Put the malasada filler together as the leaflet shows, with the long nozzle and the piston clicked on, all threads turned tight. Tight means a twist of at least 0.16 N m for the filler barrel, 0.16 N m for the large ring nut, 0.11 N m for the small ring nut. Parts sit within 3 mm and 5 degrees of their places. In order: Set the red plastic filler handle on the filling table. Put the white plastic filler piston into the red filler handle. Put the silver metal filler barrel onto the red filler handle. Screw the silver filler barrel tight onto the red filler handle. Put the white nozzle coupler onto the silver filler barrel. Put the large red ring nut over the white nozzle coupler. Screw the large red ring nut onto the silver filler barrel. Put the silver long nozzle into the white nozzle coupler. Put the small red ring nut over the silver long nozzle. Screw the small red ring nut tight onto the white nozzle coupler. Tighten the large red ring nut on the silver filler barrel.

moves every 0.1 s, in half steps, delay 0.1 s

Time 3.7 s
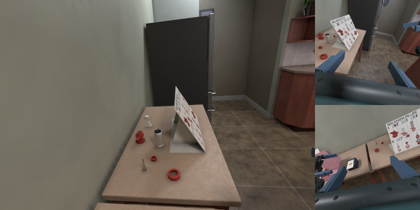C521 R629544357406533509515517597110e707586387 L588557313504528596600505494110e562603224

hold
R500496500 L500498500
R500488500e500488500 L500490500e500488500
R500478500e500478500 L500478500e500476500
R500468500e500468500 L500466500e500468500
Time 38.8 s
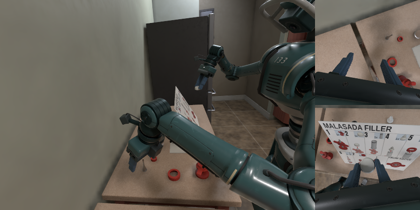C521 R551564464451587489478500598037e623557514 L477587351468591528567500575069e550558289

R484550413500492500500
R484550413500490500500
R486552413500490500500
R486552413500490500500
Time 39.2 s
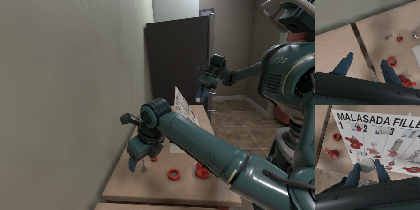C521 R548575444452587486472500596037e612563505 L477587351468591528567500575069e550558289

R486550413500492500500
R484550413500492500500
R484550413500490500500
R486550413500490500500
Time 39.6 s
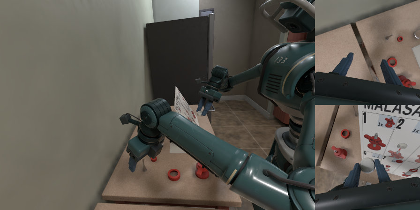C521 R545587424454587483465500594037e602570494 L477587351468591528567500575069e550558289

R486550413500490500500
R486550413500490500500
R486550413498492502500
R486550415498492502500
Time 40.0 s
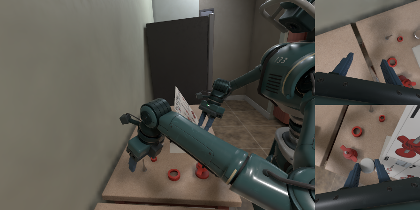C521 R542598405456587480458500591037e595575480 L477587351468591528567500575069e550558289

R487548421500492500500
R490544431500492500500
R494538456
R496532482
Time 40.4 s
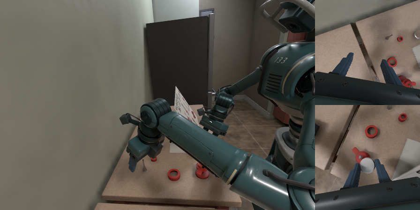C521 R540608387456587477453500588037e591579467 L477587351468591528567500575069e550558289

R498520496
hold
R500500500
hold
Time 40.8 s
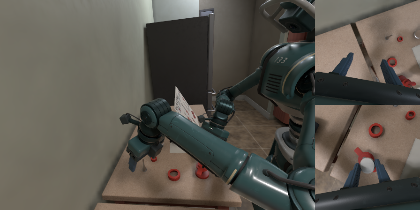C521 R539613384456587476452500588037e592580465 L477587351468591528567500574069e550558289

R498500498
R491502489
R482502479
R482502479
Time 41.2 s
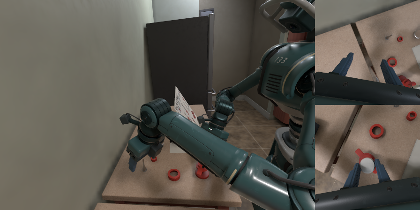C521 R538613382456587476452500588037e591580464 L477587351468591528567500574069e550558289

R489502485
R495506494
R498512498
R500516500
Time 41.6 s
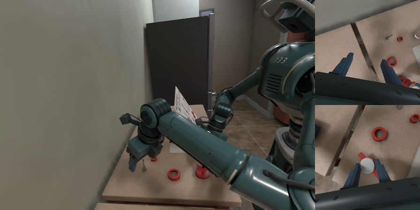C521 R536614380456587476452500588037e589580460 L477587351468591528567500574069e550558289

R500514500
R500514500
R500516500
R500522502
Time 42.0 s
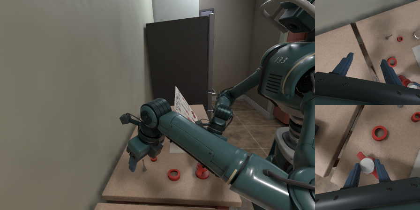C521 R536616380456586476452500588037e590581460 L477587351468591528567500574069e550558289

R500528502
R500530502
R502532502
R502532502
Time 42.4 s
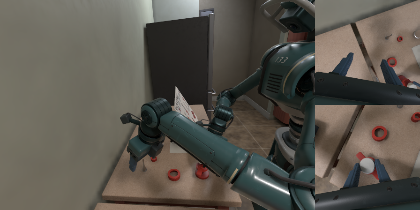C521 R536617380454585475452500588038e591581461 L477587351468590528567500574069e550558289

R502526502
R502514502
R502504500
R502494500
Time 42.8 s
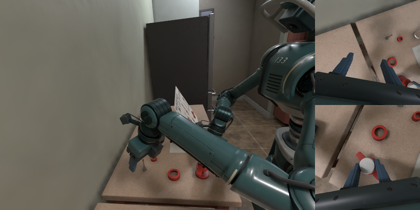C521 R536618380455586476452500588037e591581461 L477587351468591528567500575069e550558289

R502484500
R500478500
R500480500
R500484500
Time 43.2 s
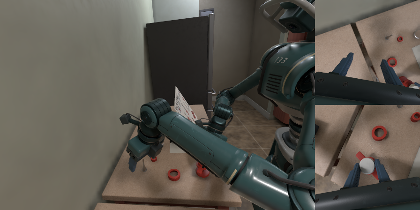C521 R536615380456587476452500588037e590580460 L477587351468591528567500574069e550558289

R500488500
hold
R500498500
hold
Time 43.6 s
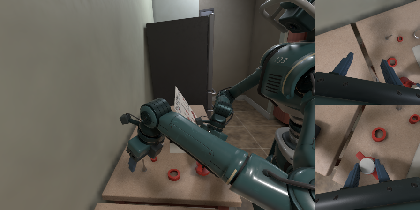C521 R536613380456587476452500588037e589579460 L477587351468591528567500574069e550558289

hold
R505506490
R508514479
R510516475
R510514475
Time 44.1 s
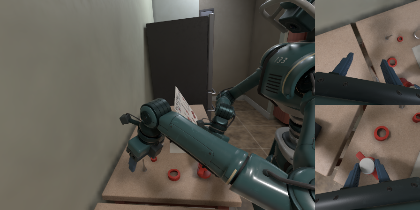C521 R537615377456587476452500588037e589580459 L477587351468591528567500574069e550558289

R507514485e507512485
R502514496
R500510500
R500506500500500500521
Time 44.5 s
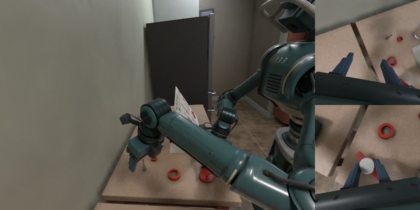C521 R538618374456587476452500588037e590582456 L477587351468591528567500574069e550558289

hold
hold
hold
hold
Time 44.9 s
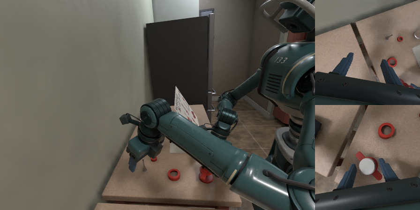C521 R538619374456587476452500588058e591582456 L477587351469591528567500574069e550558289

hold
R500496500 L498500504
R500482500 L496504520500506500500
R502468504498496502497 L494508541500510500500
R507470513491486507500 L490514565500514498500
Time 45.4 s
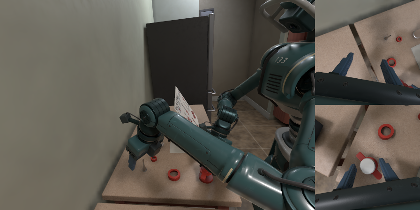C521 R538616374456587476452500588056e590582456 L477587354469590530569500572069e549558290

R514484525483476514497 L485516584500520498500
R519498534478468520500 L482518596500524500500
R523508538474464524496 L483520598500524500500
R525512538472464527500 L485520600500524500500
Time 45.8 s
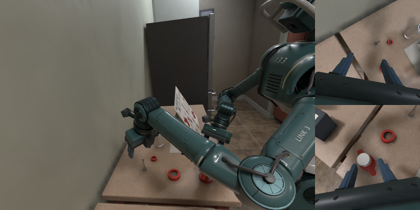C521 R542613380453576456435504576048e596583469 L473591373475591534580499561069e541563304

R525512538474466526497 L487518602502524502500
R523512534476472526500 L495518601502524502500
R519512528480478524500 L505520600502524502500
R512520519487486515500 L517520599504524502500
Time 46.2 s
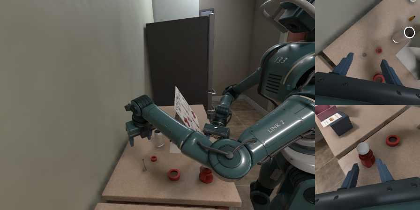C521 R547615388452556432419502558045e611584489 L471595396482591538590499545069e534565322

R505526510493494507500 L527520598504524502500
R500516502 L534520595504524502500
R500506500 L542520593504524502500
L544518590504524502500e505514560
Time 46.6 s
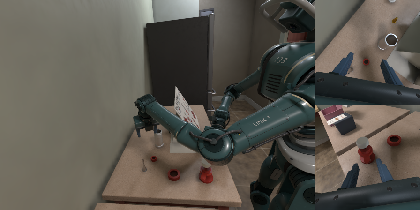C521 R548619390453550427416500554045e615583493 L478600418489589544596499527069e532566336

R500500500e492492503 L544518590504524502500
Re492490503 L542516585504522502500
L535516573504518504500
L524522548504512502500
